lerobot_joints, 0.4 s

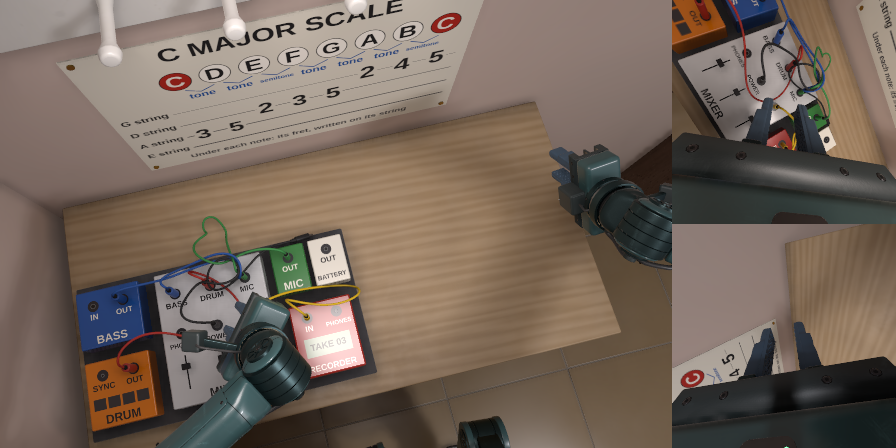R joints 107 54 -97 107 -115 67 -38, 584 -239 232, 70 1 -71, -70 -12 -70, 26. L joints 119 56 -109 120 -105 90 -65, 472 286 202, 44 29 -85, 76 -62 18, 28. Torso joints 386. Base. Camera 347 155 1039, 27 -5 -96, -23 -97 -1
{"right_j1.pos": 107.2, "right_j2.pos": 53.7, "right_j3.pos": -97.3, "right_j4.pos": 106.7, "right_j5.pos": -115.3, "right_j6.pos": 66.9, "right_j7.pos": -37.9, "right_grip.pos": 23, "left_j1.pos": 119.3, "left_j2.pos": 56.4, "left_j3.pos": -108.9, "left_j4.pos": 120.1, "left_j5.pos": -105.3, "left_j6.pos": 90.0, "left_j7.pos": -64.7, "left_grip.pos": 25, "t1.pos": 385.8, "forward.pos": 0.0, "left.pos": 0.0, "turn_left.pos": 0.0}

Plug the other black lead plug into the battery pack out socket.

{"right_j1.pos": 107.2, "right_j2.pos": 53.7, "right_j3.pos": -97.4, "right_j4.pos": 106.7, "right_j5.pos": -115.3, "right_j6.pos": 66.8, "right_j7.pos": -37.9, "right_grip.pos": 23, "left_j1.pos": 112.5, "left_j2.pos": 47.5, "left_j3.pos": -102.1, "left_j4.pos": 95.6, "left_j5.pos": -88.1, "left_j6.pos": 83.7, "left_j7.pos": -64.1, "left_grip.pos": 25, "t1.pos": 385.8, "forward.pos": 0.0, "left.pos": 0.0, "turn_left.pos": 0.0}
